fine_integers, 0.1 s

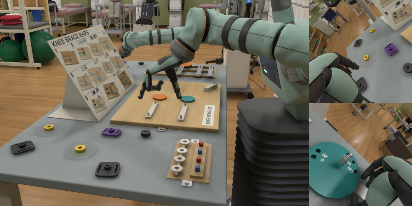R 753 -442 -1, 0 0 -100, 95 -30 -1, 21, tips 13 16 90, 14 62 91, 5 36 63. L 529 312 162, 0 0 -100, -100 0 0, 61, tips 13 11 103, 13 -89 104, 5 -37 63. Base. Camera 530 1035 432, 2 -93 -37, -100 -1 -1
75263,-44187,-80,-25289,-18542,18,2070,1335,1595,9032,1360,6224,9127,509,3625,6256,52906,31248,16240,22214,-22206,25,6081,1275,1058,10323,1323,-8891,10390,531,-3676,6270,0,0,0

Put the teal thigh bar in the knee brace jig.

75256,-44275,-364,-25291,-18544,22,2080,1311,1619,8994,1381,6201,9094,510,3631,6292,52907,31229,16241,22208,-22202,39,6072,1268,1034,10331,1383,-8903,10426,533,-3676,6260,2,-1,1
